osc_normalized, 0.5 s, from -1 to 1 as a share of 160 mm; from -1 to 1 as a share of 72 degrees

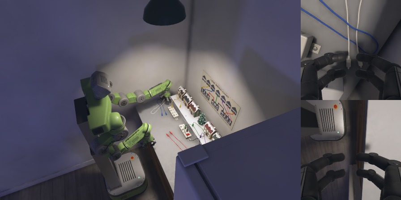R 292 -157 49, 0 0 -100, 100 0 0, 20, tips 19 -18 131, 18 18 131, -18 19 131, -18 -19 131. L 650 298 46, -7 14 -99, -43 89 16, 18, tips 18 17 131, 18 -17 130, -18 -17 130, -18 17 131. Base. Camera 77 -1041 1532, 21 67 -71, 93 -36 -7

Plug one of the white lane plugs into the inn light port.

[0.000, 0.000, 0.000, 0.000, 0.000, 0.000, 0.68, 0.000, 0.000, 0.000, 0.000, 0.000, 0.000, 0.000, 0.000, 0.000, 0.000, 0.000, 0.000, 0.001, -0.006, -0.014, 0.000, 0.001, 0.007, 0.71, 0.000, 0.000, 0.000, 0.000, 0.000, 0.000, 0.000, 0.000, 0.000, 0.000, 0.000, 0.000, 0.000, 0.000, 0.000]
